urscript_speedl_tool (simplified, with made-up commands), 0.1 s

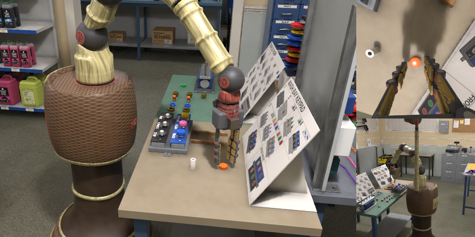R 169 634 1025, 0 100 1, 92 -1 38, 41. Base. Camera 1498, 1 43 90, 100 -2 0

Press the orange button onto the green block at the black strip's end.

speedl(in_tool([-0.003, -0.001, 0.056, 0.01, 0.04, 0.00]), a=5)
rq_move(253)
set_base([0.000, 0.000, 0.00])
